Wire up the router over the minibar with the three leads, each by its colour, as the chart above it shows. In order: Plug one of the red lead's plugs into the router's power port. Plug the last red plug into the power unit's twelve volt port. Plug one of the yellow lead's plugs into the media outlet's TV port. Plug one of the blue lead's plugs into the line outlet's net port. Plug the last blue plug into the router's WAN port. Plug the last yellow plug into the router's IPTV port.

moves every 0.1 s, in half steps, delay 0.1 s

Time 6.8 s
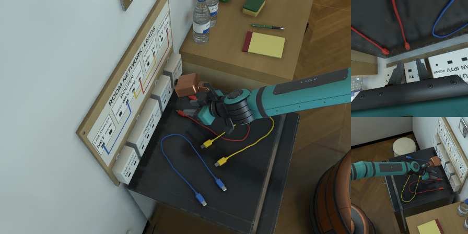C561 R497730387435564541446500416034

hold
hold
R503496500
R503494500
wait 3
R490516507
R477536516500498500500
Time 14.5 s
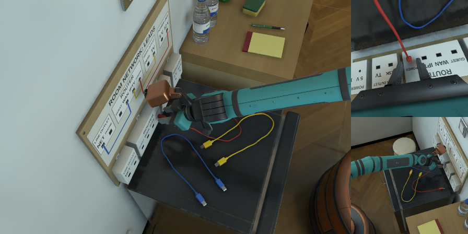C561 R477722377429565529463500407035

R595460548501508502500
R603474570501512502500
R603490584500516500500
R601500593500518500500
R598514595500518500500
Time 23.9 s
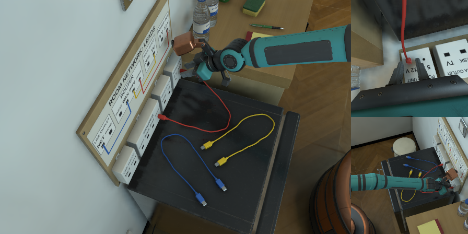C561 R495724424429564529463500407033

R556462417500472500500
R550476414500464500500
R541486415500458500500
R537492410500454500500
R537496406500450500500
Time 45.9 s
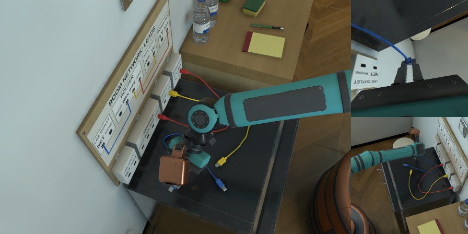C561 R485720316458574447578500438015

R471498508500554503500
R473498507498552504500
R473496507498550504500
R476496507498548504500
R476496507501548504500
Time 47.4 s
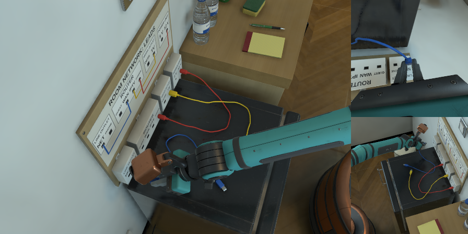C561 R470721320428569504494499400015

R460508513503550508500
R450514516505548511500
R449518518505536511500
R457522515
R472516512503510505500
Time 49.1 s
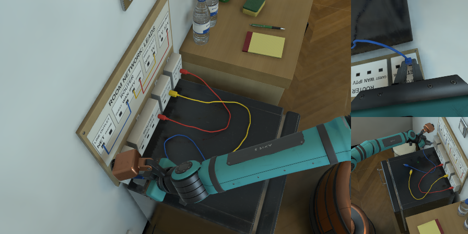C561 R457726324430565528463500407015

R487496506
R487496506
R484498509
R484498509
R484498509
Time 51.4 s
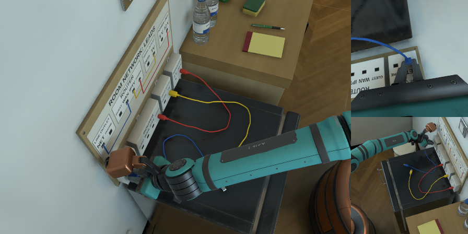C561 R453726326429565528463500407015

hold
R503496500
hold
hold
hold
R503496500500500500517
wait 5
R518482497
R536468492499498498503
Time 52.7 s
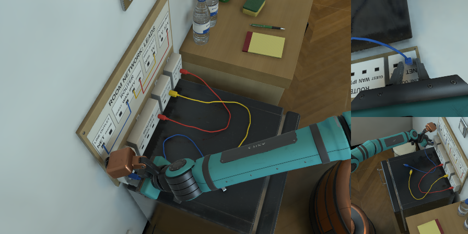C561 R453726326429565528463500407032

R558458492495486496500
R573456493491472494500
R569466498492460496500
R558476503494454499500
R545484505501454504500
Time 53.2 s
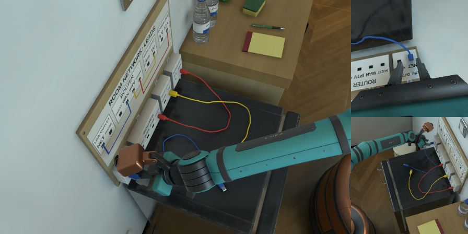C561 R462720324429568519473498404035

R538488505505456507500
R536490506509458506500
R536492506508460501500
R533494506508460497500
R533494506505458494500
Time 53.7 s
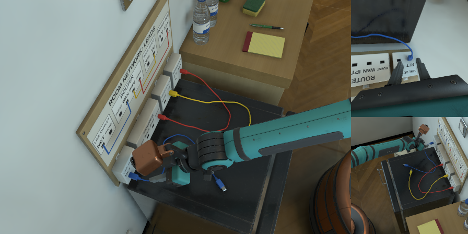C561 R471718325425566498504501400035

R532494504502454496500
R529496504496450498500
R531496505494448502500
R529494504492448506500
R529492504493450507500
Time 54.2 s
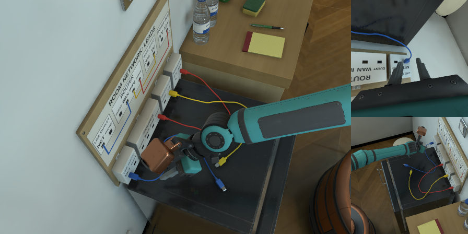C561 R476719326430568477533501406035

R529492504495450506500
R531494505495450503500
R532498507497450502500
R535498508498450501500
R535498508498450501500
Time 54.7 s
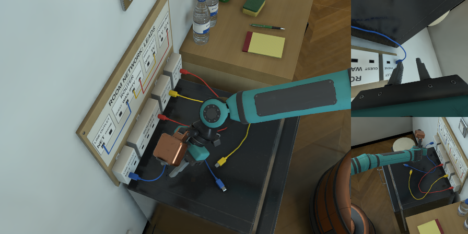C561 R481718327438565455559500419035

R536498506500448500500
R536498506500446500500
R536498506499446498500
R536500506499446498500
R536500506499446498500
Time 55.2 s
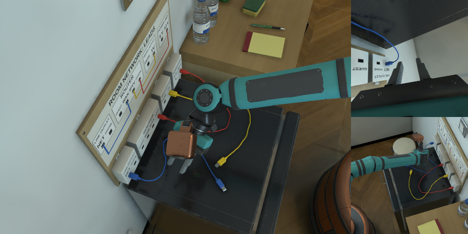C561 R488718328456565438582500443035

R536498509500446500500
R536498509500446500500
R536498506500448500500
R535498505499448498500
R536500506499446498500
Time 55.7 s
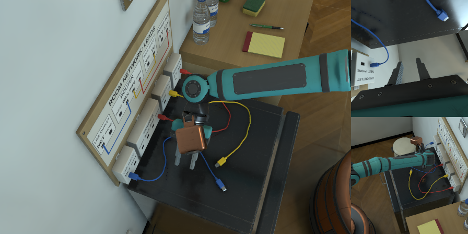C561 R495718329483565426597500477035

R536498506499446498500
R536500506500446500500
R536500506500446500500
R535500505500446500500
R535502505499446498500
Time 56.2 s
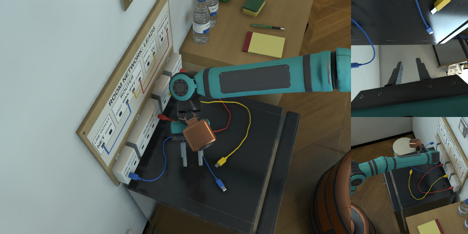C561 R500719330506565424600500508035

R535502505499446498500
R539506504499448498500
R543510506500448500500
R552524505500454500500
R561542504500464500500
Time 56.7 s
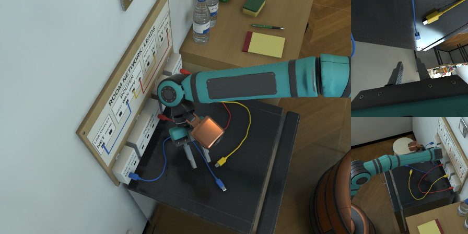C561 R508720331534564431589500545035

R558556499500476500500
R544556496
R525542494
R512524496
hold
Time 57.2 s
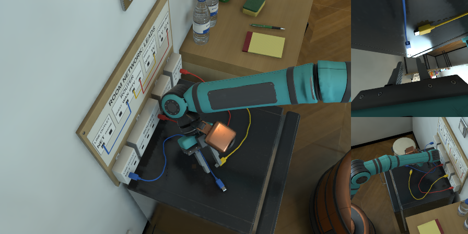C561 R516729331543564436583501556035

hold
hold
hold
R511514488500502500500
R519532475500504500500
R527558462500506500500
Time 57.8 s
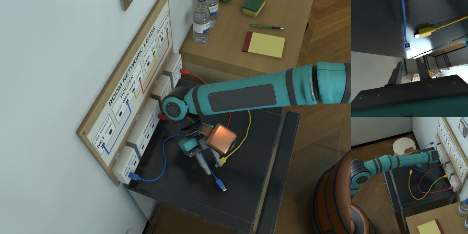C561 R517731331543564437583500556035

R529572458500506500500
R524572464
R517558476500504500500
R509536489
hold
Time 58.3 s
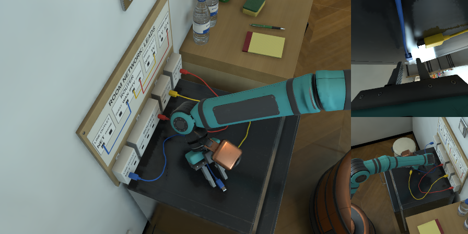C561 R521744324541564435585500553035

hold
hold
hold
hold
R503498500500500500465
hold
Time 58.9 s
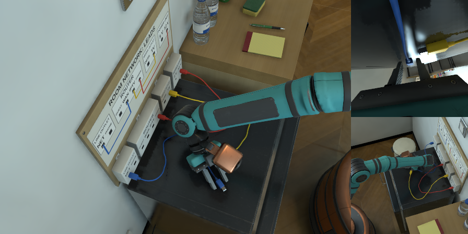C561 R521745323541564435585500553035

hold
hold
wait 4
R502474499
R500448500
R498408501
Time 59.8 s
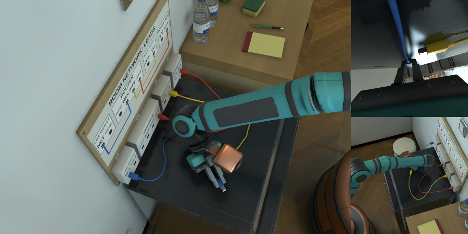C561 R521745323541564435585500553015

R496382505501504502500
R490384510501516502500
R483402514504532502500
R477428516507544503500
R475450520507550503500
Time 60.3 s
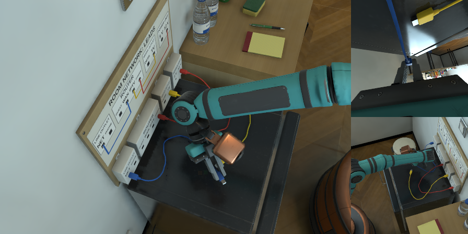C561 R520727324536565433588500548015

R474466518508552504500
R472476519508552504500
R472482519510554503500
R472486522508554501500
R472490522508554501500
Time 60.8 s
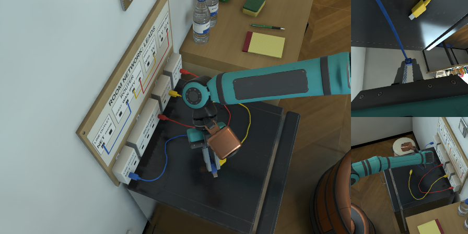C561 R515721328513569429599500517015

R470492523506554501500
R469494522506554501500
R469496522506554501500
R472496522506554501500
R470498523504554499500
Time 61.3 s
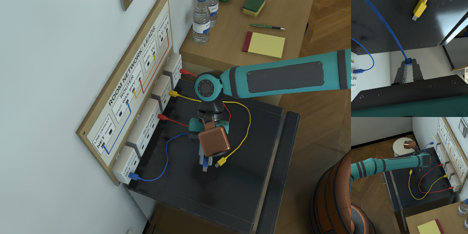C561 R509720332488572432598499482015

R470498523504554499500
R469498522504554499500
R469498522503554500500
R470498521503554500500
R470496523501554502500
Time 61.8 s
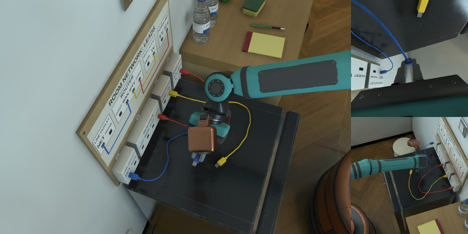C561 R502720336465574443584499446015

R472496522500554500500
R470498523498554501500
R470498521500554503500
R470496521500552503500
R472496519501550504500
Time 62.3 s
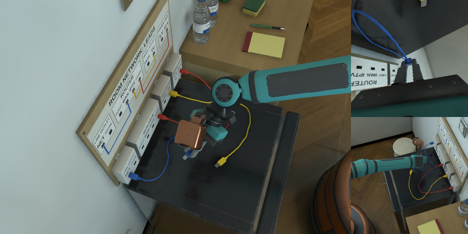C561 R496720341447574459561499421015

R472498519501548504500
R473498521501548504500
R474500518501550502500
R475498520504550502500
R474498518507552503500
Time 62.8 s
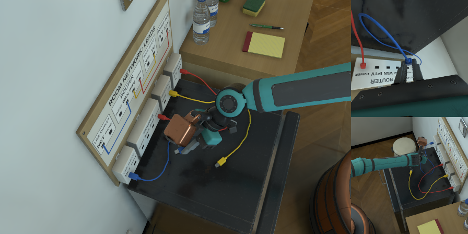C561 R491720344436573475536500407015

R477498519508552504500
R475498517506550508500
R474498518502548513500
R473498517498544514500
R471498518493542515500
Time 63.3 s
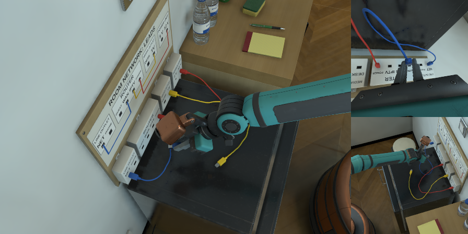C561 R486721348431572500503504400015

R469500519492542510500
R466502521493542507500
R458508527497542507500
R448516534500540507500
R447522532503532508500
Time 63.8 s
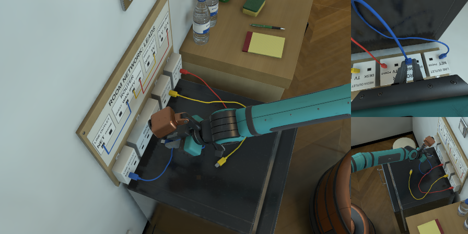C561 R479722352429568519474499403015

R455526527505520507500
R470518516
R487510509502504503500
R495502503
hold
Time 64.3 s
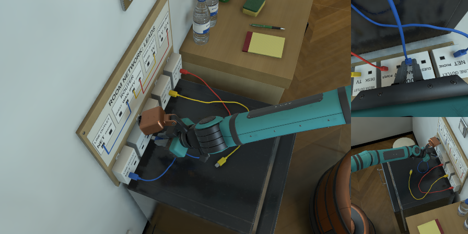C561 R472726356429565528463500407015

hold
hold
hold
hold
hold
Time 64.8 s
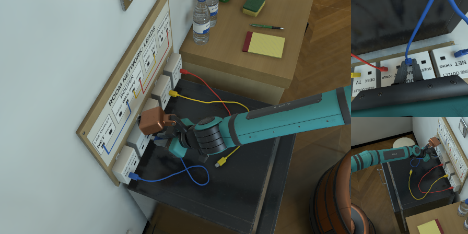C561 R472726356429565528463500407015

hold
hold
R498496504
R495496506499500498500
R490496507
R490496507
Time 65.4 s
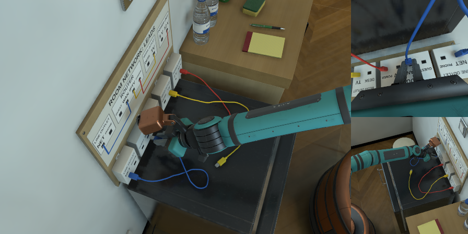C561 R471726356430565528463500407015

R489496505
R489498505
R487498506
R487498506
R487496506
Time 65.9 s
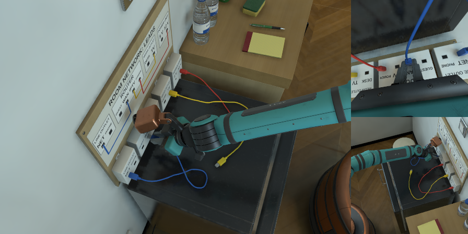C561 R469726357430565528463500407015

R487498506
R486498508
R484498509
R484498509501500502500
R480498509
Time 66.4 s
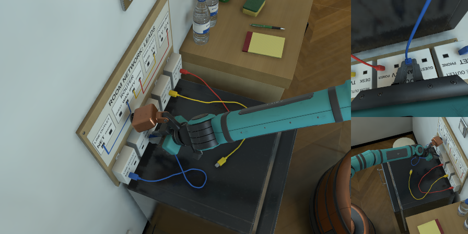C561 R467726358431566528463500407015

hold
hold
hold
hold
R498498504
R504498499
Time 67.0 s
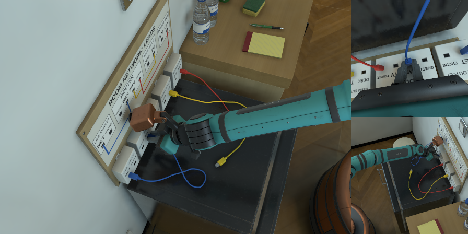C561 R466726358431566528463500407015

hold
R506498501
hold
R506498501
hold
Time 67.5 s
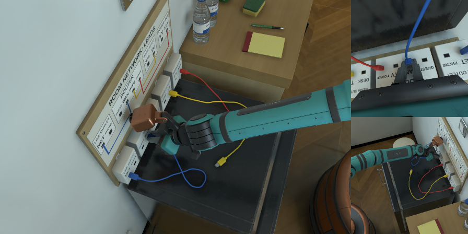C561 R466726358430565528463500407015

hold
R503496500500500500500
hold
hold
hold
R503496500
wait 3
R503496500500500500517
hold
hold
